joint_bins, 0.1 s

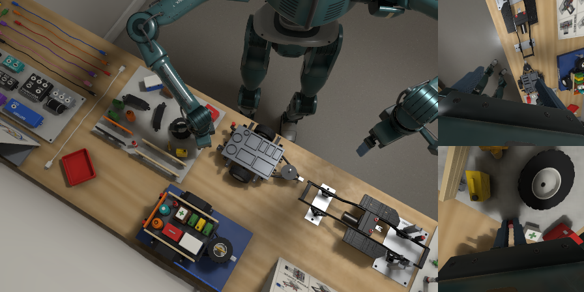R joints 71 54 -101 96 75 -66 115, 436 -285 874, 0 0 -100, -93 -37 0, 11. L joints 122 31 -105 75 -65 99 -103, 516 187 1269, 0 0 -100, 57 -82 0, 110. Torso joints 503. Base. Camera 880 -163 2172, -32 -4 -95, -13 99 0

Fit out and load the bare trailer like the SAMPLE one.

132 130 131 132 131 122 128 0 128 128 128 128 128 128 128 255 128 128 128 128
